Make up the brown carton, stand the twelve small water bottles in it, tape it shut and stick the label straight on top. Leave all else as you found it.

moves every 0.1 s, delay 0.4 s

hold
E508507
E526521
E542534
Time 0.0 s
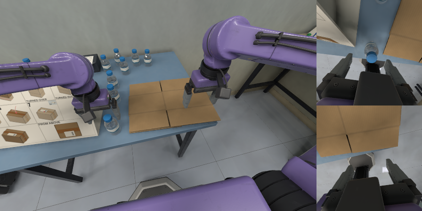C552 R538585319500600500598500518094e613536282 L450598311500600500598500518094e394523252 E490552

E544535
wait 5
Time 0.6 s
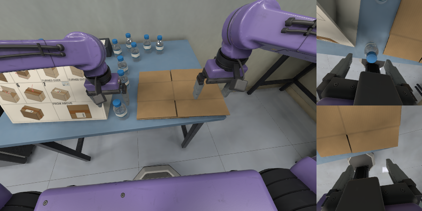C559 R550583315500600500600500504094e619534267 L462596319500600500600500504094e398521269 E498559

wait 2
R500499500 L500499500
R500496500e500496500 L500496500e500496500
R500491500e500491500 L500491500e500491500
R500485500e500485500 L500485500e500485500
R500479500e500479500 L500479500e500479500
R500473500e500474500 L500473500e500474499
R500467500e499470499 L500467500e500470498
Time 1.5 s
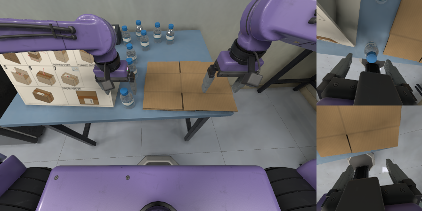C560 R553582313500600500600500500094e620533263 L465596321500600500600500500094e399520272 E500560

R500464500e499468499 L500464500e500469498
R500466500e499468499 L500466500e500469498
R500468500e500469499 L500468499e500470499
R500470499e500470500 L500470499e500470500
R500469500e500469500 L500470500e500469500
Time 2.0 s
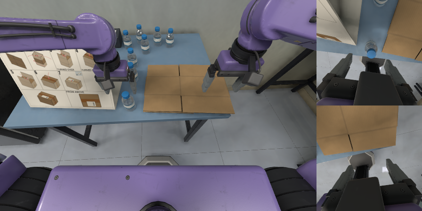C560 R553581313500600500600500500094e620533263 L465595321500600500600500500094e399520272 E500560

R500470499e500469500 L500470500e500469501
R500469500e500469500 L500469500e500469500
R500470500e500470500 L500470500e500470500
R500471500e500471500 L500471500e500470500
R500470500e500470500 L500470500e500470500
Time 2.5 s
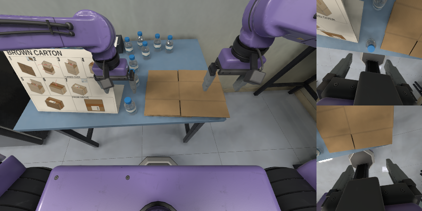C560 R553580313500600500600500500094e620533263 L465594321500600500600500500094e399520272 E500560

R500471500e500470500 L500470500e500470500
R500469500e500470500 L500469500e500470500
R500470500e500470500 L500470500e500470500
R500469500e500470500 L500469500e500470500
R500471500e500470500 L500471500e500470500
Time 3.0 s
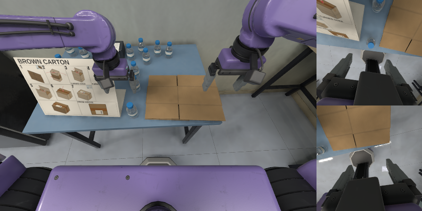C560 R553580313500600500600500500094e620533263 L465594321500600500600500500094e399520272 E500560

R500471500e500470500 L500471500e500470500
R500471500e500470500 L500471500e500470500
R500471499e500470500 L500471499e500470500
R500470499e500470500 L500470499e500470500
R500469499e500470500 L500469499e500470500
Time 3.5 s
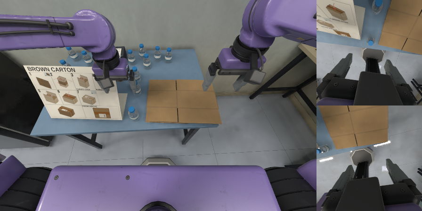C560 R553580313500600500600500500094e620532263 L465594321500600500600500500094e399520272 E500560

R500469500e500470501 L500469500e500470500
R500470500e500470501 L500470500e500470500
R500472500e500471501 L500472500e500470501
R500475500e501472501 L500475500e500471502
R500479500e501476501 L500480500e500475502
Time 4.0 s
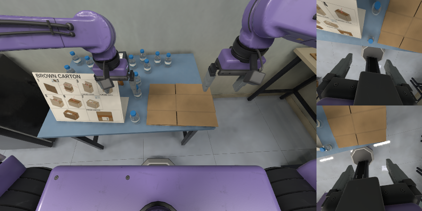C560 R553580313500600500600500500094e620533263 L465594321500600500600500500094e399520272 E500560

R500485500e501482501 L500485500e500482502
hold
hold
hold
hold
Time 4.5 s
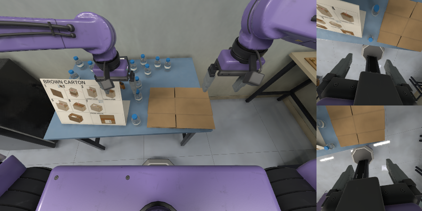C560 R553581313500600500600500500094e620533263 L465595321500600500600500500094e399520272 E500560

L484504510499491505500
L468509521499481510460
L453514530498472515460e515493507
L447516534498469517464e518494511
L445516535498467518500e521496515
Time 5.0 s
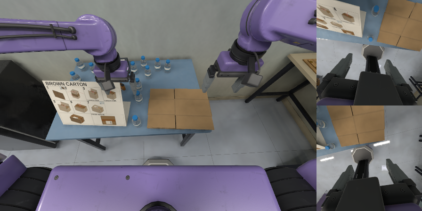C560 R553582313500600500600500500094e620533263 L465596321500600500600500500094e399520273 E500560

L444516535498467518500
L444516535498467518500
L444516535498467519500
L444516534498467519500e529509529
L445515535499467519500e528514532
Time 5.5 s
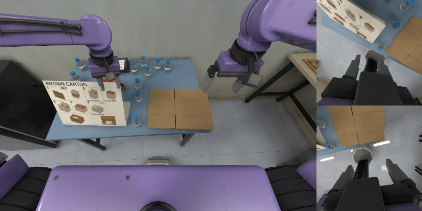C560 R553582313500600500600500500094e620533263 L449601331483598494593518533050e404519275 E500560

L445515534499467519500e526521534
L446515534499467519500e526527537
L446516533498467519500
L447516533498467519500
L447516533498467518500
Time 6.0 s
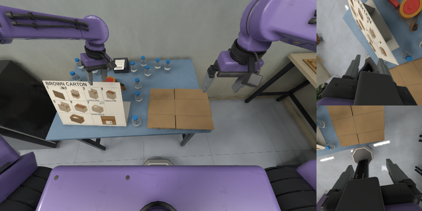C560 R553582313500600500600500500094e620533263 L428607344466592480565538566050e414520284 E500560

L450515532499468518500
L463511524499477513500
L478507515500486509500
hold
hold
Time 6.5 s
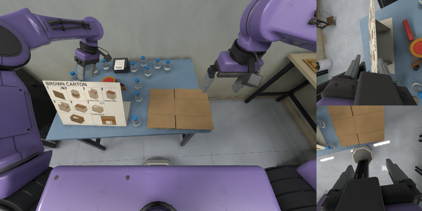C560 R553582313500600500600500500094e620533263 L409612356459582461521551584050e423533299 E500560

hold
hold
L493513493
L487524486e486495495
L483531481
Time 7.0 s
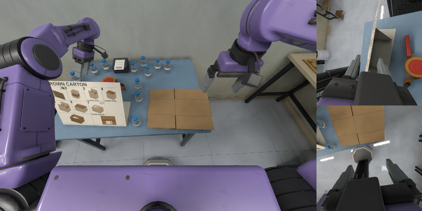C560 R553582313500600500600500500094e620533263 L401615361458578453502552585050e427548306 E500560

L483531481
L485529482
L486527484
L490519488
L494511493500501500460
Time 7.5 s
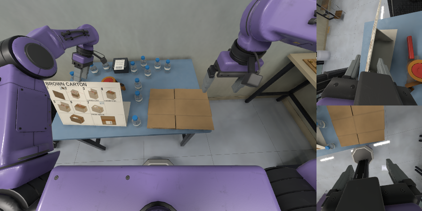C560 R553582313500600500600500500094e620533263 L398621358458578453502552585050e425547305 E500560

L497505497500501500460
L500502499500500500460
L500500500500500500485
hold
hold
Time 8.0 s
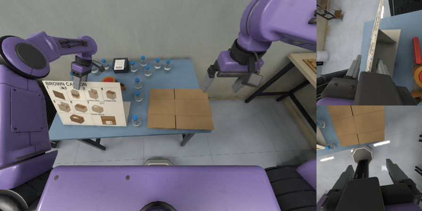C560 R553582313500600500600500500094e620533263 L394629353458578454502552585030e421546304 E500560

hold
hold
hold
hold
L500498499
L500490499
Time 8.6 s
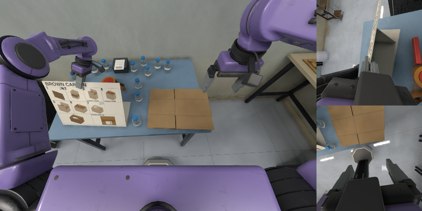C560 R553582313500600500600500500094e620533263 L394629353458578454503552585007e421546304 E500560

L498481499
L487475499
L472475498e485492491
L452480497
L439489496
L443504497
L457518497
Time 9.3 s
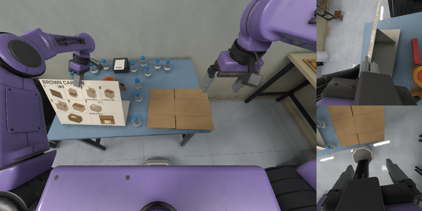C560 R553582313500600500600500500094e620533263 L392625353458578454503552585007e420544303 E500560

R500500500 L475524498
L489524499
L497516499
L499509499500500500540
L500504499500500500540
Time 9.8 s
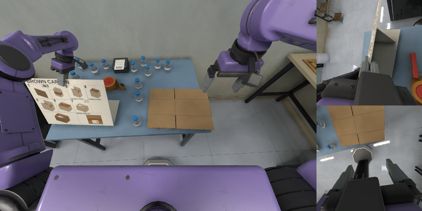C560 R553582313500600500600500500094e621533263 L373625352458578454502552585007e413548302 E500560

L500501499500500499540
L500501500500500499510
hold
L501500500500500500500
L502498501
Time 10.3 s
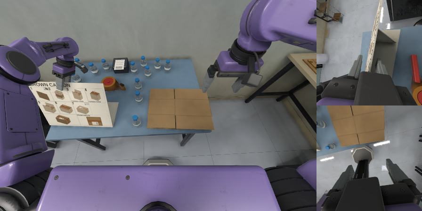C560 R553582313500600500600500500094e620533263 L372629352457578454502552585048e412551303 E500560

L506489506
L512476513
L520463521
R501502501 L528454525
R505513505500500501500 L541455519500502499500e519487502
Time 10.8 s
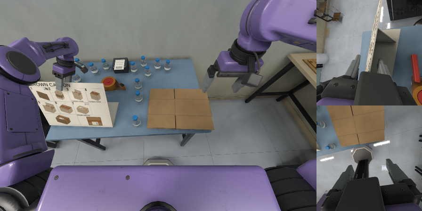C560 R553582313500600500600500500094e620533263 L372629352458578454503552585050e412551303 E500560

R510525510500500502500 L553461507500504498460e518471496
R514536513500500503500 L563467497500506497460e517459489
R517542515500501503500 L569472491500507497460e519457486
R518544516500501503500 L572476488500507496486
R518545517500501503500 L574480487500509495500
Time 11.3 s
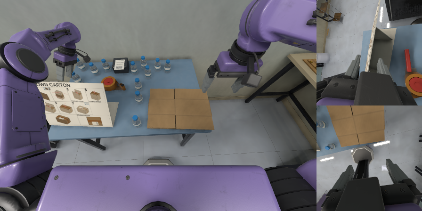C560 R553583314500600500600500500094e620534263 L381616359458578454503552586050e417550304 E500560

R517545517501501503500 L574485487500511494500
R517545517501500503500 L574490488500514492500e519473487
R517545517501500503500 L574495488500516491500e517477488
R517544517501500503500 L574499488501518490500e515482490
R517544517501501504500 L572506489501518490500e514487493
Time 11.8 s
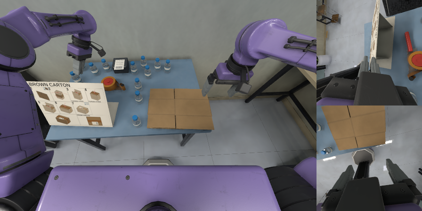C560 R559599320496600499600504499094e624542265 L406606356457580459514551585010e424535300 E500560

R517545517 L569514490501519489500
R518545517500501504500 L563524491501521488500
R518545517 L558534492501525486500
R518545518500501503500e502518505 L551546494501528484500e494510507
R517544518501501503500 L546555495501531483500e489517511
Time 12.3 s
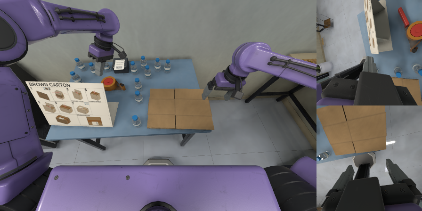C560 R565615326492600500600508499094e627550266 L433605352458585469537547580000e431526296 E500560

R517544518501501503500 L541562496502532482500e485523514
R517544517501500503500 L539566497502533482500e485528516
R517545517501500503500 L538569497502533482500e486533517
R517545517501500503500 L538570497502533482500e487537518
R517545518501501503500 L538571496502533482500e489541518
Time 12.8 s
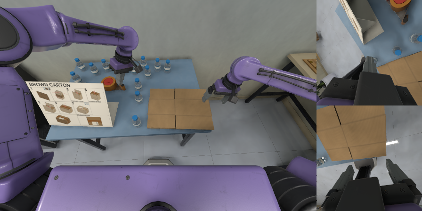C560 R572632333488599500599512498094e628557268 L453619350466592482568537563000e432528297 E500560

R517544518501501503500 L537570496503533482500e490545518
R517544518500501503500 L538570496503533482500
R517542517500501503500 L536567495503531482500
R513532512 L527550496502523486500
R508519508501500502500 L516531498
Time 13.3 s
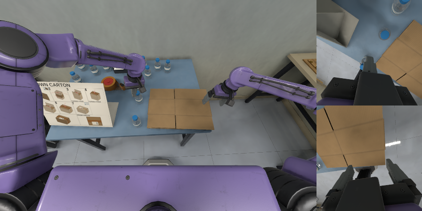C560 R578648339484599500599516498094e627562271 L467644348482598495594519529000e428539303 E500560

hold
R501502501
hold
hold
R500520500 L500520500500501500500
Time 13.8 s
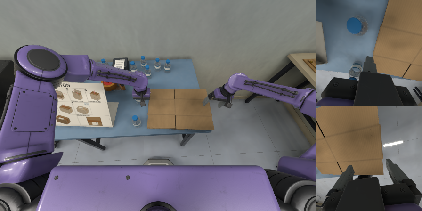C560 R583661343480598500598520497094e624566276 L478664347499600500600501498000e426555308 E500560

R500539500 L500539500e508528506
R500555499 L500556499e511540507
R500559500 L500560500
R499553500 L500554500
R499543500 L500543500
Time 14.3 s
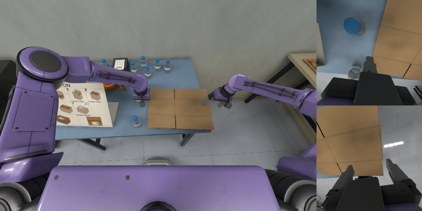C560 R583663344480598501598520497094e624567277 L478666347500600500600500497000e426556309 E500560

R495528499 L504528499
R492515500 L508515499
R489506500 L510506499
R489502500e497501503 L510502500
R489500500e498502502 L508500500
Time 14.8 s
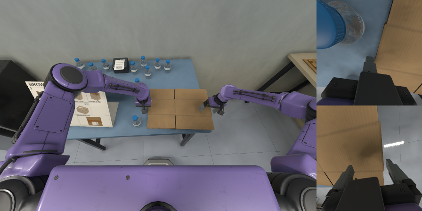C560 R583683344480598500598520497094e619574284 L478686347500600500600500496000e431570310 E500560

R490499500 L507500500
R489495501 L508500499
R489491501500500501500
R488484501 L509500499
R487478500
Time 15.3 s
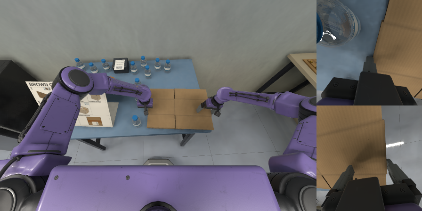C560 R581685344481598501598519497094e617576286 L480689347499600500600501496000e434573311 E500560

R485473500500500502500
R483469501500500501500
R482469501500499501500 L509500499
R480469501500499500500 L508500499
R478468501500499501500e502488497
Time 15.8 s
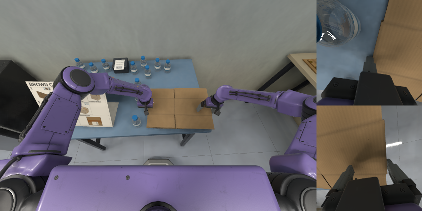C560 R580681344484599501599516496094e617574286 L480688347497600500600503496000e435573311 E500560

R479468501500500500500
R478470501500500501500 L507501499
R478473500 L506501499
R481481500500499502500
hold
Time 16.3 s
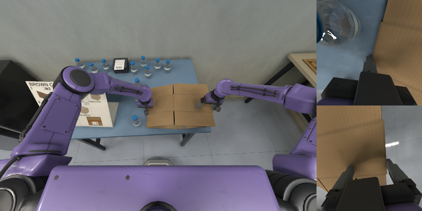C560 R577670344488599500599512497094e618567286 L480688348498600500600502496000e435573311 E500560

hold
hold
hold
hold
R491488500500500503500 L513501498
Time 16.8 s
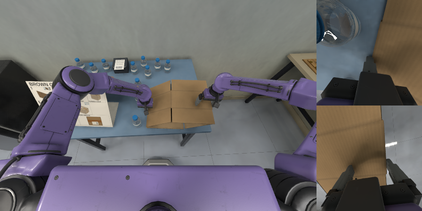C560 R572661345490600501599510497094e618562286 L480688348498600501600502496000e435573311 E500560

R488474500500500502500 L521501498
R485462500500500501500 L533501498499500495500e512509500
R485458500 L543501497499500490500e507512499
R484462500499500500500 L550500497499500482500e497518499
R482469500 L553499497499500474500
R476478501e493492506 L546498498499500469500
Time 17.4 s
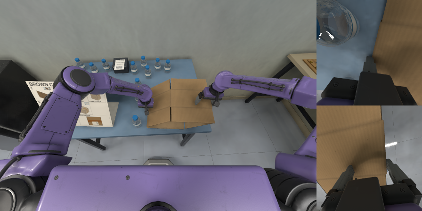C560 R571657345490600501599510497094e618561285 L482688347498600501600502496000e436573311 E500560

R470487501e489494511 L537497500499500468500
R464495501 L523496500499500470500
R462502501 L512494501499500473500
R470506501 L493482502500500480500
L478469503
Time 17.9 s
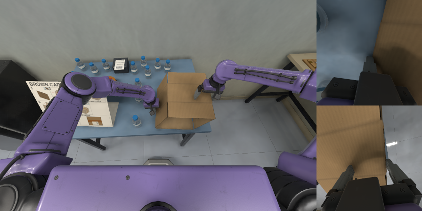C560 R565643345490599501599510497094e618555284 L497688347521598499598479497000e435579311 E500560

L465454503501500491500
R498508500 L458448503500500493500e443476481
L456446502500500492500
R497508500 L456445503499501491500
R487509500 L457444502499501489500
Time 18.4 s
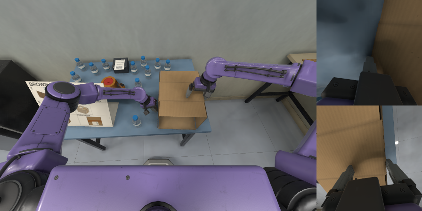C560 R554641345489599500599511497094e612553289 L495682347547588499588453497000e416583307 E500560

R475510501 L458443503499501489500
R464513501e474501522 L459443502499500489500e455489464
R458517502 L458442503499500489500
R456521502 L458443503499500489500
R457524502 L460445503499501489500
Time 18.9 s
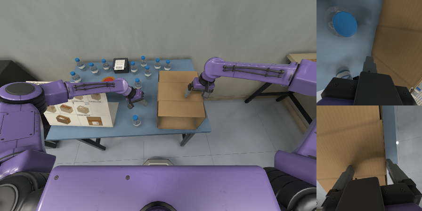C560 R552641346489599501599511497094e612553290 L481664347555583499583445497000e400577300 E500560

R459527502 L471458502
R461529502e465512523
R463531501e466515521
R466531501
R474523501
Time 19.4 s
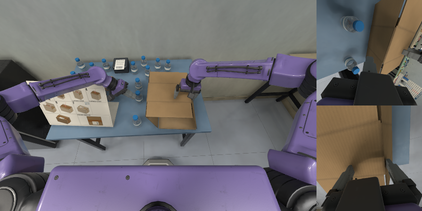C560 R535645346489599500599511497094e599552300 L465642348567575498574433498000e383572285 E500560

hold
hold
R497503499
hold
hold
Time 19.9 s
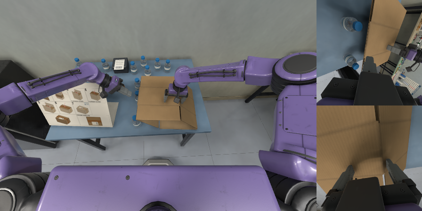C560 R523654346490600500599510497094e589557305 L462639347568573498573432497000e381571282 E500560

hold
R501499499
R510482499
R520462499e524480485
R530444500e534472477
R537439498500500502460e540474472
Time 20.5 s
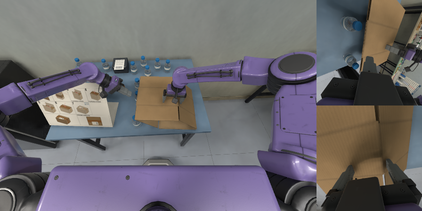C560 R522654346490600500599510497094e587557306 L462639348568573498573432497000e381571282 E500560

R547451497500500507460e552486464
R557467497500500512460e563503456 L502500500
R566483498500500517460e569518449 L511502500500500499500
R572492498500500519460e567528444 L522503500
R576497497500500521476 L531505499500500498500
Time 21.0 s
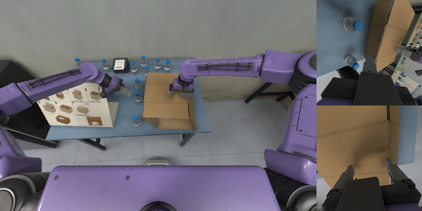C560 R530640346490599501599510497077e595551301 L462639347568573497573432497000e381571282 E500560

R577499496501500521500 L536505499
R577500496501500521500 L536506498500500498500e514506516
R576499497501500521500 L536506498500500498500e515506516
R576499497501500521500 L536506498e514507514
R576499497500500521500 L537505499500500498500e516504516
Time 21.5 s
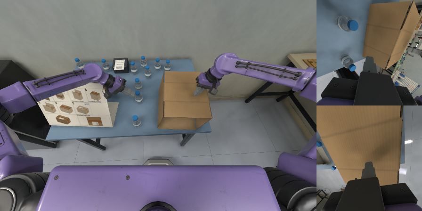C560 R554634345469595501595531497000e618556283 L468640347569572497572431497000e383571284 E500560

R577499497501500521500 L537505499500500498500e517504516
R573499497501500520500 L536506499500500498500e517505515
R555498498501500515500 L527503499e513504511
Le507501506
R514500499
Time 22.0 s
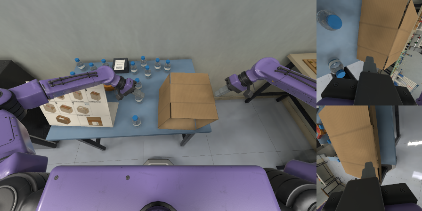C560 R582634344444583502583556497000e630565265 L482642347570571497571430497000e388573290 E500560

hold
hold
hold
R495522499500500508500 L514509499501500504500
R488543498500500516500 L527517498501500508500
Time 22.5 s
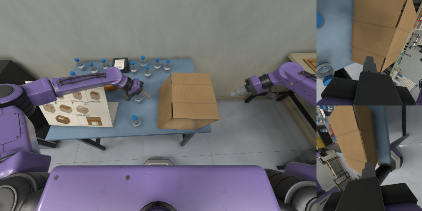C560 R599633343432573502573568498000e631568262 L489642346571570497570429498000e393573294 E500560

R481561497500500522500 L539525497501500511500
R476566498501500522500 L545528497500499513500
R469561499501501516500 L547528497501499514500e553489529
R462552499 L545527497501499513500e556490526
R463534499501501504500 L537521497501500510500e546495519
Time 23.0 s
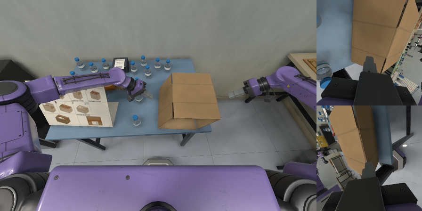C560 R597638343426567502567574498000e632570264 L494645346569573497573431497000e396573297 E500560

R469517499 L527516497
R477504500 L520511498
R483497501 L515508499
L510505499
R494495500500500501500 L506501499500499499500
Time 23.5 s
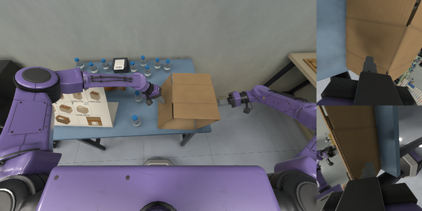C560 R585659342416554502554584498000e626578274 L509655345557582498582443497000e414570306 E500560

R496487495497500509500 L502490494496499494500
R494476491493499517500 L500477487492498489500
R492462487487499523500 L498462482486497485500
R490451487482499524500e501503498 L497450480482496484500
R488444492477500523500e501502498 L495443484477495484500
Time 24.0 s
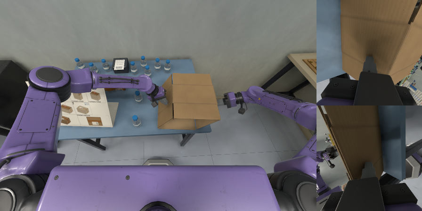C560 R581659343416553503553585498000e625578274 L514658345555583498583445497000e420571309 E500560

R487441498473501523500e499500502 L494441490473494485500
R486445505470502521500 L492444497469493485500
R485450510468503520500 L491450503467492485500
R484458513466505518500 L490458506466491485500e490516494
R484464514465507517500 L490464508466491486500e495519496
